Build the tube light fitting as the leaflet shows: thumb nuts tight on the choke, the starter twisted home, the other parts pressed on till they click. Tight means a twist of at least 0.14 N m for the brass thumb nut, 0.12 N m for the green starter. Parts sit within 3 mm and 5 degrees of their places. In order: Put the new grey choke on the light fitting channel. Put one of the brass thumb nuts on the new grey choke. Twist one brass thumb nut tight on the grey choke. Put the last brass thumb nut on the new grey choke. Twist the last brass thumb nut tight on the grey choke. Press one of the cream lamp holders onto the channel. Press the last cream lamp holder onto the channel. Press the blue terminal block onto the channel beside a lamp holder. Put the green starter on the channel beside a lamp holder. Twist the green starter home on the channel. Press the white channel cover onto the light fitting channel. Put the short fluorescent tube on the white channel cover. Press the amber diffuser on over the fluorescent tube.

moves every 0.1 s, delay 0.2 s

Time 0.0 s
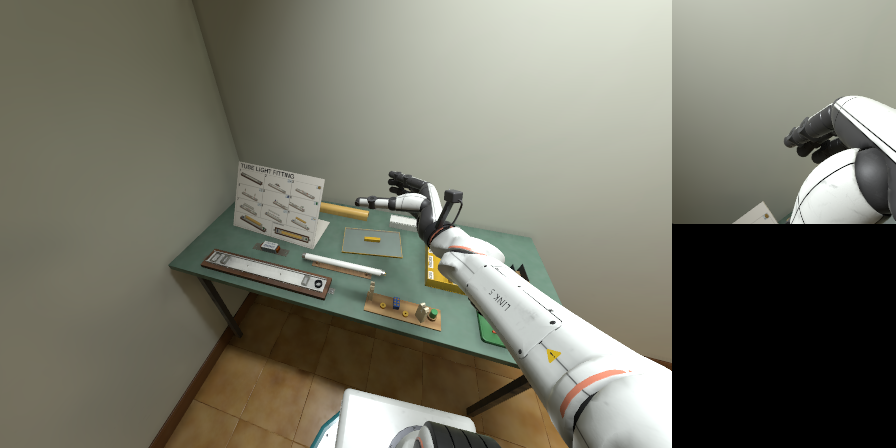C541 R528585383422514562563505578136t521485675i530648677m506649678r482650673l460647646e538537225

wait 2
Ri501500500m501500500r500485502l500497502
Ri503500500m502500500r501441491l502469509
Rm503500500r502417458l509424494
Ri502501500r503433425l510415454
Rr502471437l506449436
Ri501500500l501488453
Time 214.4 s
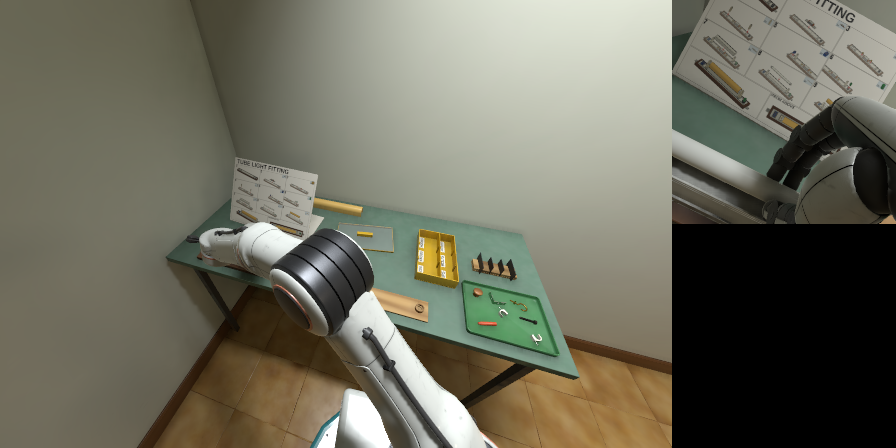C541 R423665398487597519530486594018t522549675i534588677m510589677r486561579l469559572e496559294

hold
Rt503531488i497485495m498485494
R500497499t501511497i499495499m499495498
R500499499t500499500i500501500m501500500
R500500499m501501500
Rt501499500i500502500m501502500
Rt501499500i500502500m500502500
Rt501494500i500505500m500505500r500499502l500499502
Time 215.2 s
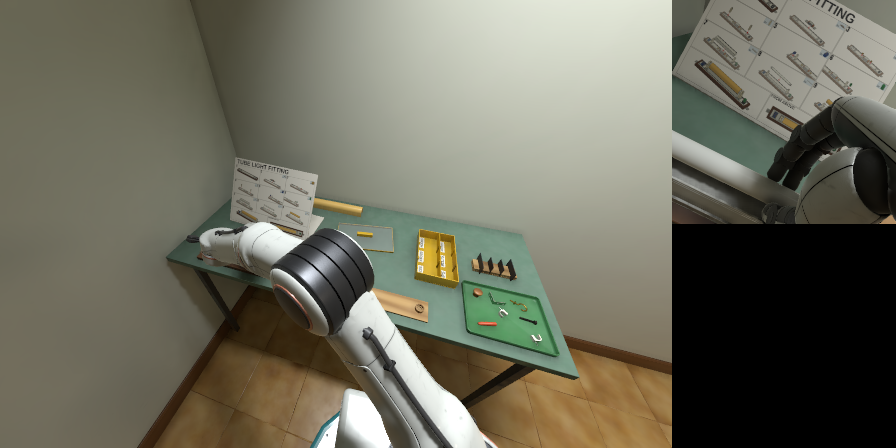C541 R423665398486597519530486594023t521546676i534590678m510591678r486561579l469559572e496559294

Rt500493500i500505500m499504500r500500505l500500504
Ri500503500m499502500r500499506l500499505
R502500500i500499500m499499500r500499504l501497508
Ri500499500r500496506
Rt500500501r500498506l501499503
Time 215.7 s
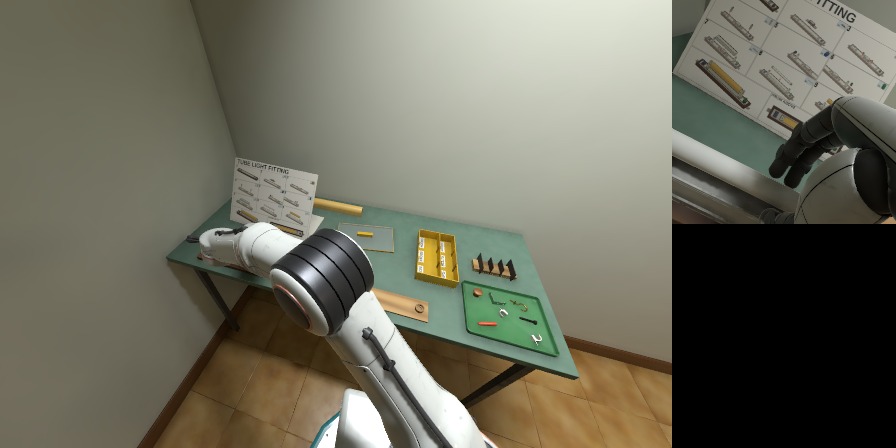C541 R423666398486597519530486594034t521539676i534595678m509595678r486560585l469558577e496559294

Rr500498505l501500502
Rr500500503l501500502
Rr500500502
R501492499t500494500i500506500m500506500l500499501
R501481499t500491500i500509500m500509500r500500501
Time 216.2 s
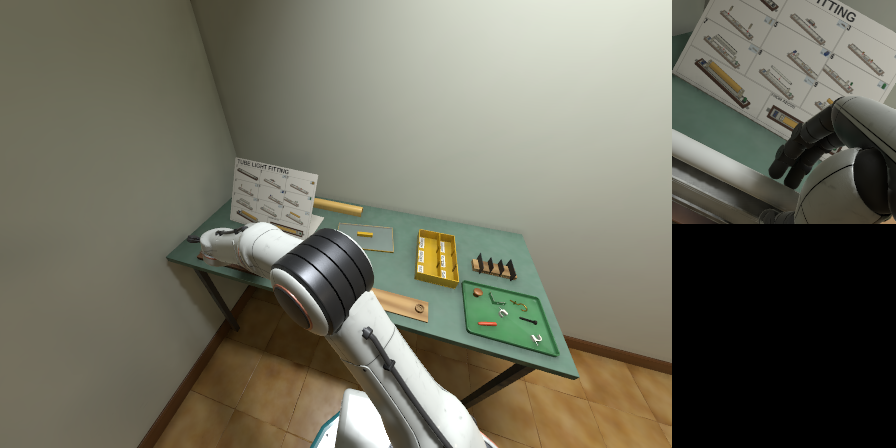C541 R423666398486597519530486594033t521539677i534594678m509594678r486557593l470556584e496559295

R505468503501500500500
R512459510502499501500
R520457517503498501500
R528459524504498501500
R531464527504498500500
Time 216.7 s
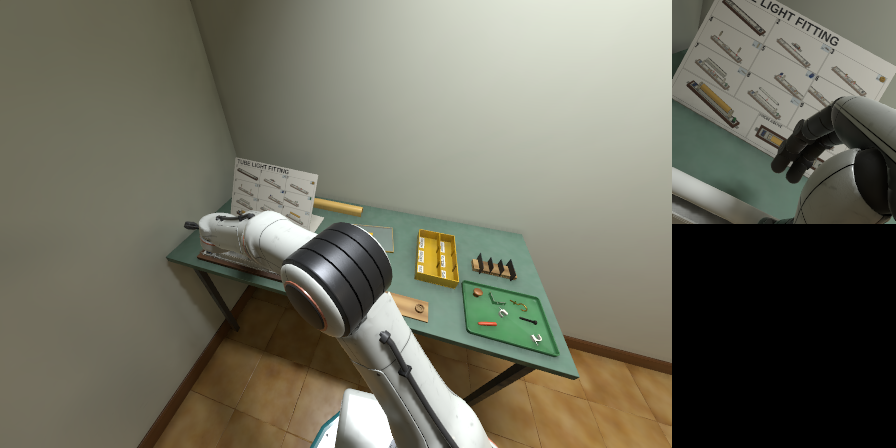C541 R426651402485597521529484594051t521530677i534603678m509603678r486557594l469555584e500555292

R534465528504498500500
R535466528504498500500
R536467528504498500500
R537468528504498500500
R538469528505498499500
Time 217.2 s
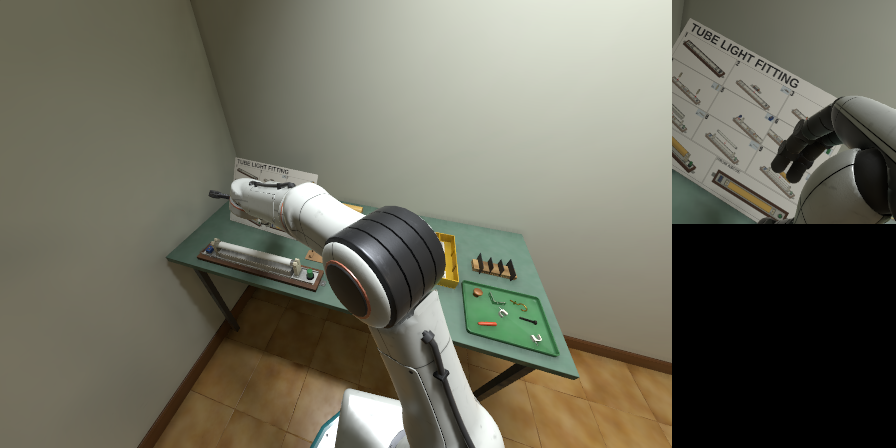C541 R445630419484595527524477594051t521530677i534603678m509603678r486557594l469555584e514547292

R538471527504499499500
R539473527503499499500
R540474527503499500500
R541476528503500500500
R542481530
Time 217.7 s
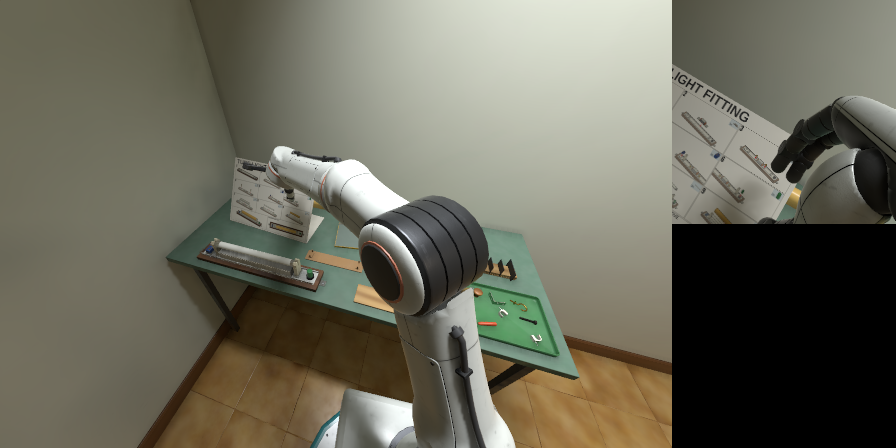C541 R464616434484594532521472594051t521530677i534603678m509603678r486557594l469555584e521545293

R542489532502501501500
R539500535501501503500
R535512538499501503500
R529523539499502504500
R522531538499502505500
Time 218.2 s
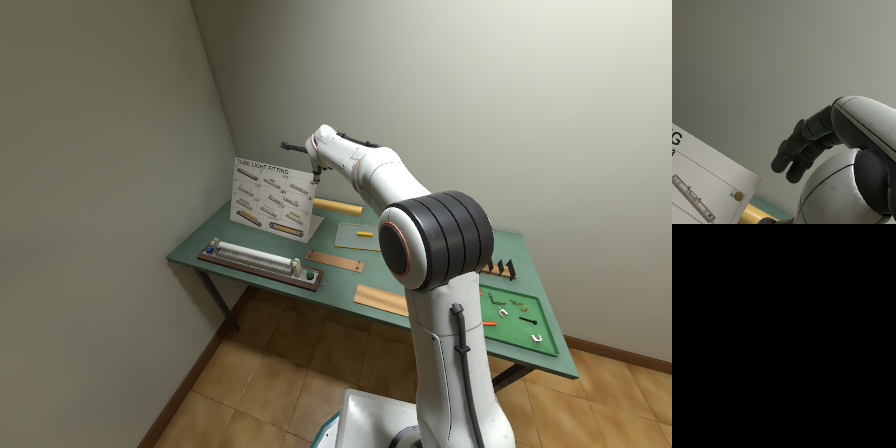C541 R486611452482593533522471593051t521530677i534603678m509603678r486557594l469555584e527548301

R517536536498501505500
R514540535498501506500
R513543532499501507500
R512544530500501507500
R511546529500502508500
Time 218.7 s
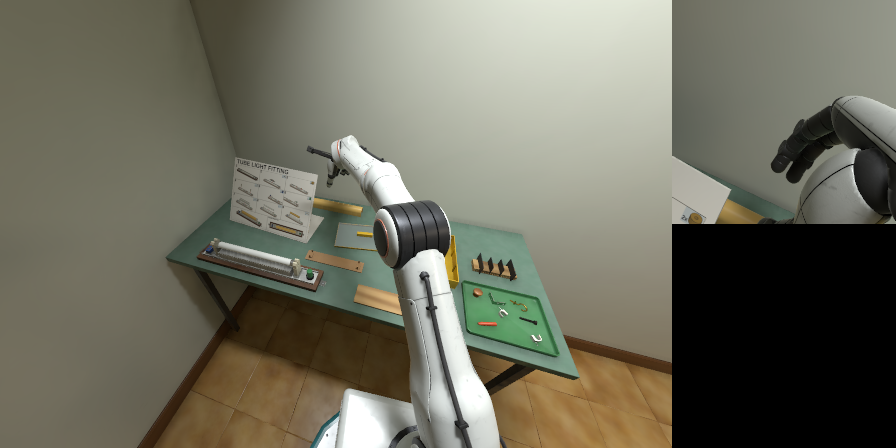C541 R495631473474593527526480594051t521530677i534603678m509603678r486557594l469555584e530565320

R510549527500502509500
R508549522500501508500
R508548517500501507500
R505537510501501505500
R502525504
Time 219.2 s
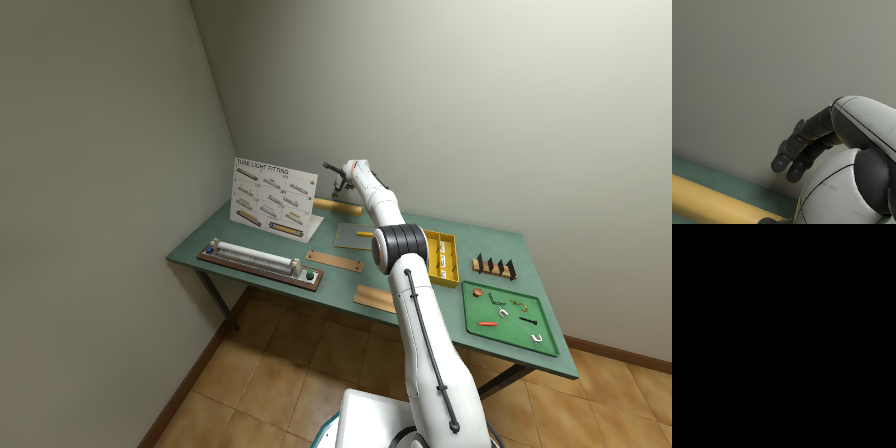C541 R500656487462589525529486595051t521530677i534603678m509603678r486557594l469555584e533591335

R499512500
R499504498
hold
hold
hold
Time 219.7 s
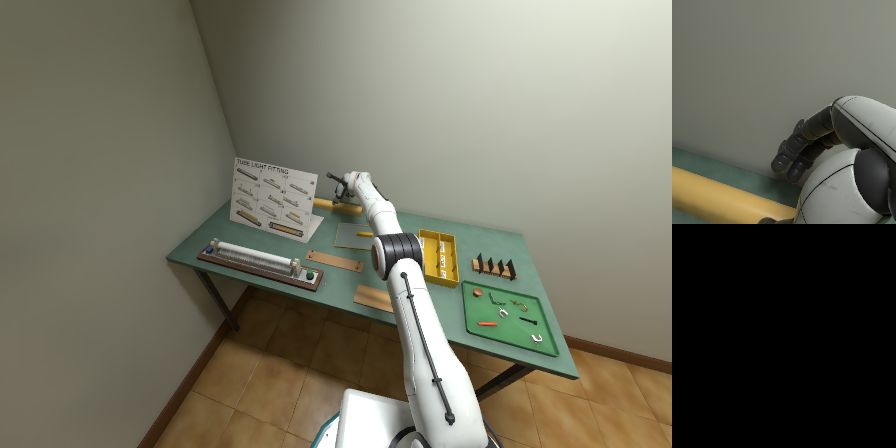C541 R501666489460588526530486594051t521530677i534603678m509603678r486557594l469555584e534600338

hold
hold
R500498498
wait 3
R502508499
R504517500
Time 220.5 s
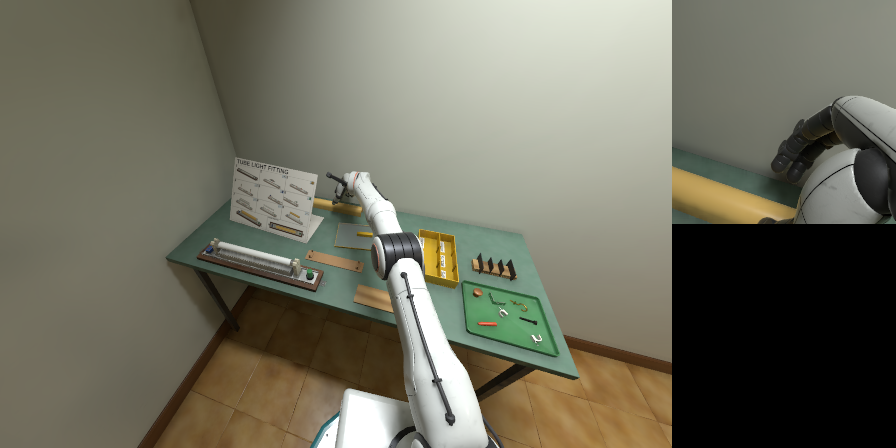C541 R501666489460588526531486594051t521530677i534603678m509603678r486557594l469555584e534600338

R504522500500500501500
R502519500
R501515499
R501513498
R501507498
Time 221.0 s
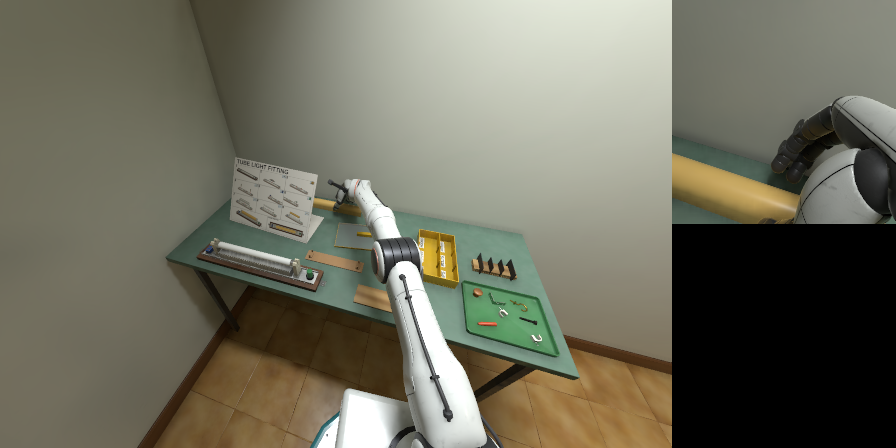C541 R502675490459588526530487594051t521530677i534603678m509603678r486557594l469555584e534605339

hold
hold
hold
Rt500504500i500498500m500498500
Rt500510500i500493500m500492500
Rt500506500i500489500m500488500
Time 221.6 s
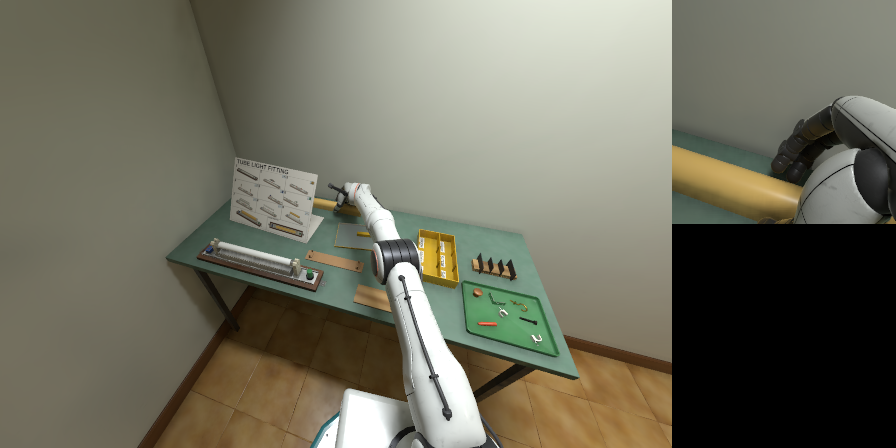C541 R502678489459587526531486594051t521530677i534603678m509603678r486557594l469555584e534607340

Rt500505500i500491500m500495500
Rt500499500i500496500m500501500
Rt501509498m500496498
Rt502526492i499491497m499487495r500501496l501501497
Rt504540486i497483494m499480492r500500496l501501496
R501497499t504541485i497481494m499479492r500500496
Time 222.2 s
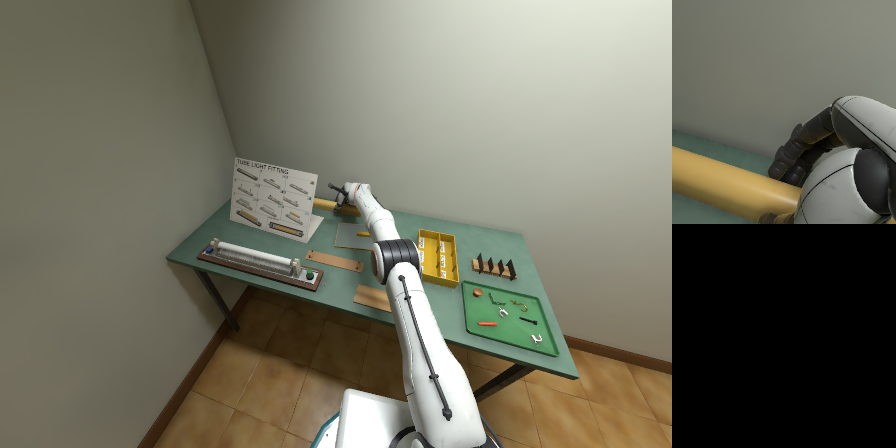C541 R502678489459587526531486594035t522538677i534593678m509595678r486557593l470555584e534607340

R501492499i497481494m499478492r500500496l501501496
R500484498i498481494r500500496
R497468496501500499500t503538486i498482494m499480492r499501496l501501497
R493454494501500498500t503534488i498485495m500482493r499501496l500501497
R491446492502500497500t502531490i498486496m500483494r500501496l500501497
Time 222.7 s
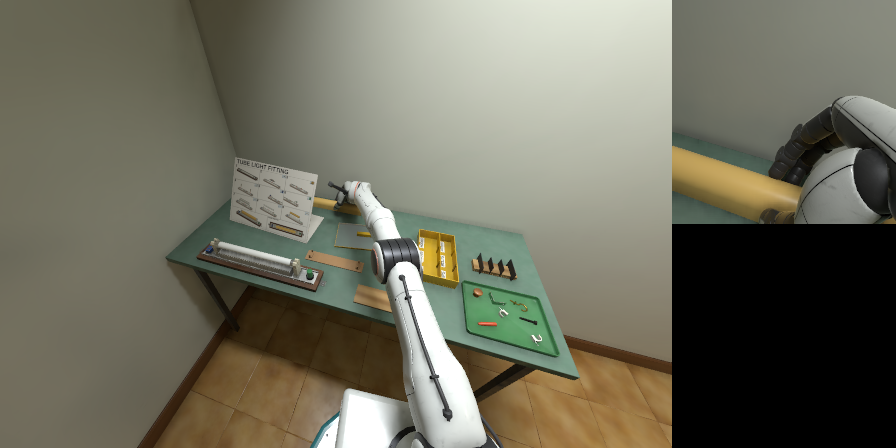C541 R502676489459587526531486594032t522540676i533592677m509595678r486557587l470557578e534605339

R491446491502499496500t502528491i498488496m500484494r500501496l500501497
R491445491502500496500t502527492i499489497m499485495l500501497
R492446491503501496500t501525493r499502498
R492445489504501496500i499490497m499486495l500501499
R492445487504501497500t501524493r499502499
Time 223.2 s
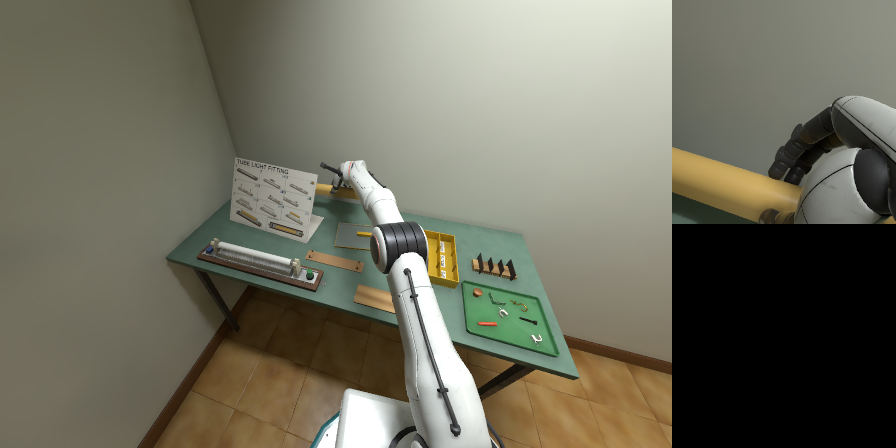C541 R497649486464588530530481593032t522540676i533592677m509595678r486559581l469559573e531587334

R491446485503501498500
R490448482503502499500r500501499
R488450477503502499500
R486453472503502500500t502525493
R483460466502502500500
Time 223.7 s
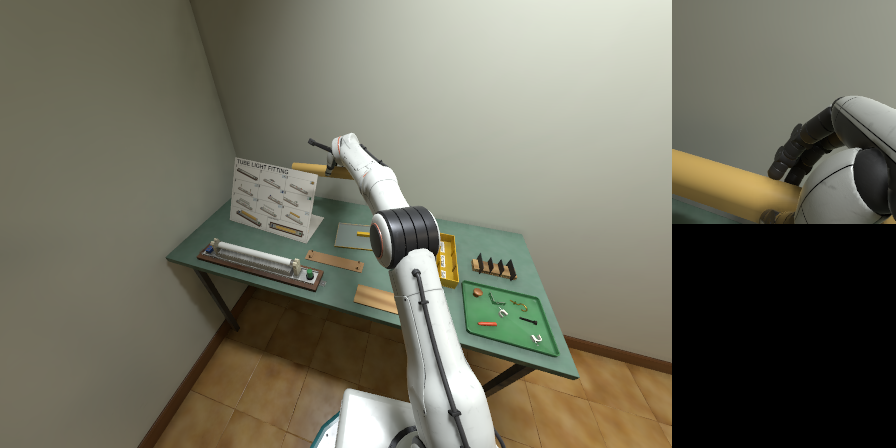C541 R492620480469587537532472591032t521539676i534591677m509595678r485561580l469560572e529570324

R479469461
R476483457498501499500
R474495453
R473506453496500499500
R473512454495499499500
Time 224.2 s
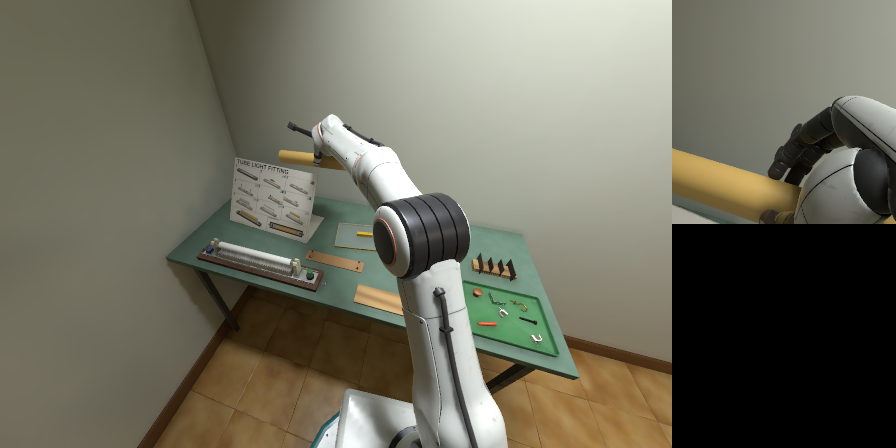C541 R482601462471586542535469589032t521539676i534591677m509595678r486561580l469560572e527552306

R473517456496499499500
R472520456496499499500
R472522458496500500500
R472524459496500501500
R472525460496499502500
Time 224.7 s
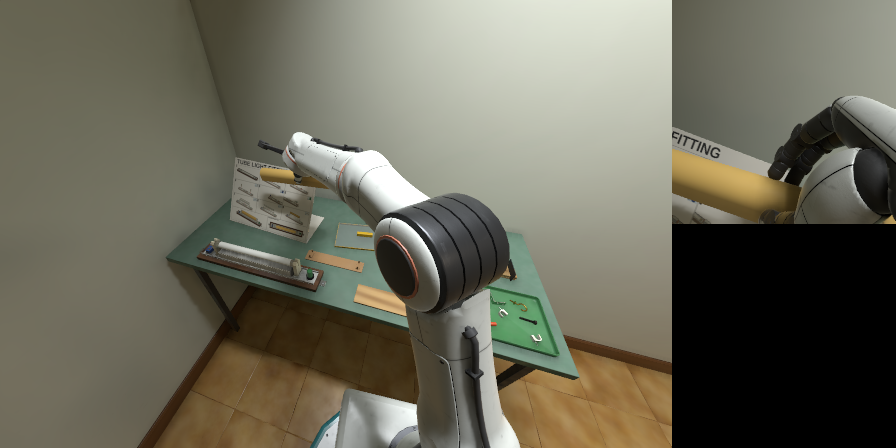C541 R467608438472588538534472590032t521539676i534591677m509595678r486561580l469560572e525543292

R471526460496499502500
R471528463497499502500
R470529465497498503500
R469531466497498504500
R470531469498498505500
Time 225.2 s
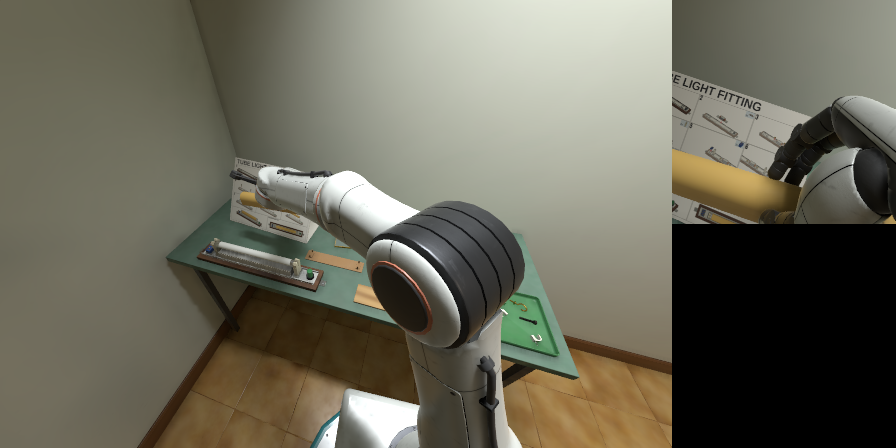C541 R451622416469589534534477591032t521539676i534591677m509595678r486561580l469560572e522541284

R470534470498497505500
R472534474498496504500
R477536480497497503500
R484536486497498503500
R493526492
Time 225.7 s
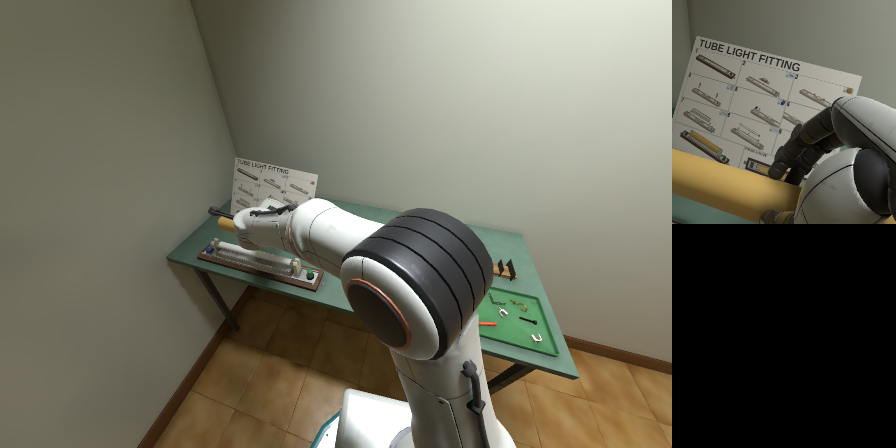C541 R433642399461588528531484594032t521539676i534591677m509595678r486561580l469560572e514543284

R499516497
R501506499
hold
R501498499500499500500
hold
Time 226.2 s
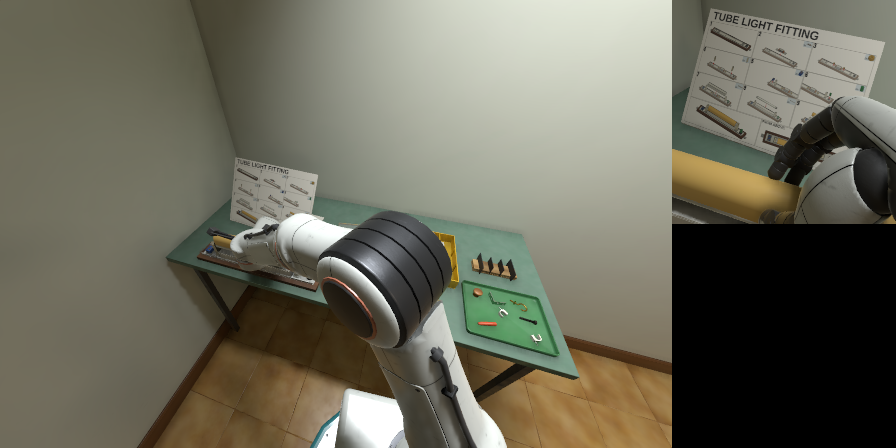C541 R429653396459587526531486594032t521539676i534591677m509595678r486561580l469560572e511546286

hold
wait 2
R502498500
R502498501
hold
hold
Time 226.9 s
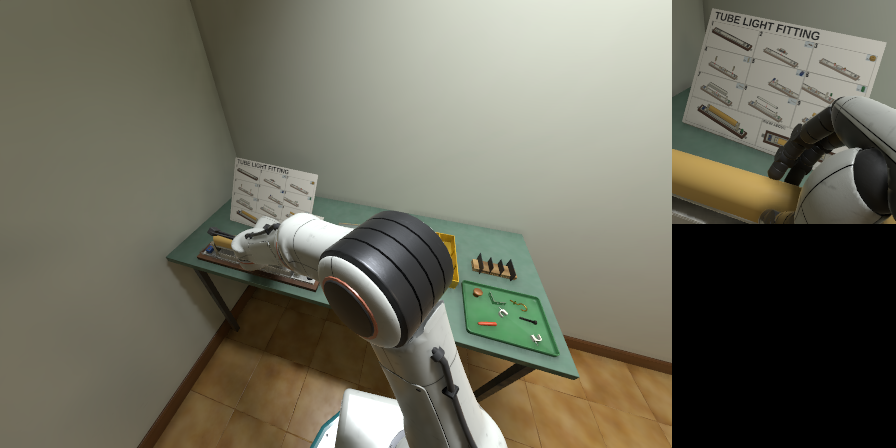C541 R430653396459587526530486595032t521539676i534591677m509595678r486561580l469560572e511546286

hold
R501504499499500502500
R502509500497500504500
R502512500497499504500t501525492m500485494
R502511500497499504500
R502513500495499504500
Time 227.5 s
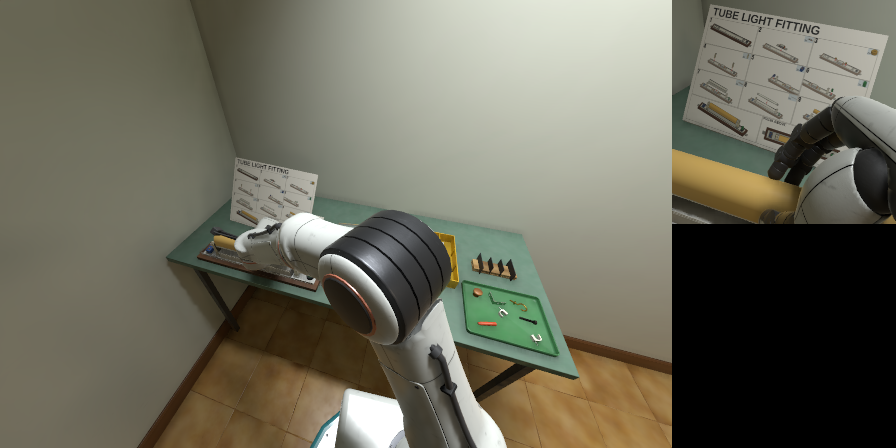C541 R430655396456587524530489595032t521539676i534591677m509595678r486561580l469560572e511546288

R502514501493500503500t501527492i498489497m499484494
R501512500495500502500t501529491
R500508498t501530491m499483494
R501504498m500483493
R501502499
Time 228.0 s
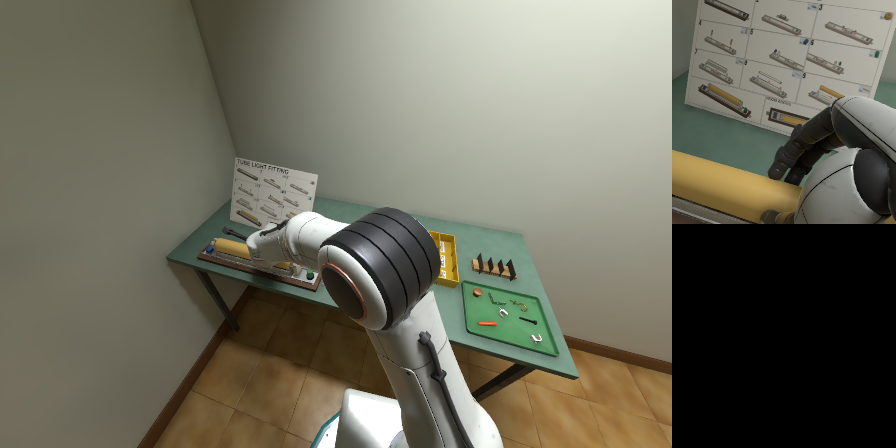C541 R430663396451586515529500596032t521539676i533591677m509595678r486561580l469560572e511548291

R502503500
R502502502t502529491m499484494
R502502504
R503502504500500499500
R503503500503500498500
